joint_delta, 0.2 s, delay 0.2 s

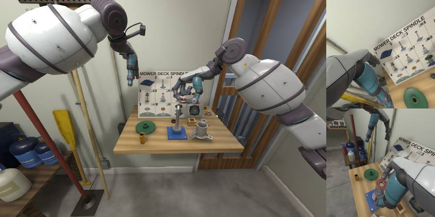R joints 105 42 -38 104 -85 88 -159, 708 -113 179, -28 29 -92, 73 68 -1, 19, tips 24 31 133, 25 85 135, 9 55 79. L joints 132 36 -65 96 66 -98 52, 824 121 258, 0 0 -100, -100 0 0, 119, tips 22 14 152, 30 -130 154, 6 -130 154. Torso joints 283. Camera 269 -4 380, 88 -4 -47, -5 -100 0

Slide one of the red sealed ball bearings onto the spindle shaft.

R498482493497498495492485t500507498i501492498m500500500 L500501500501500501500500
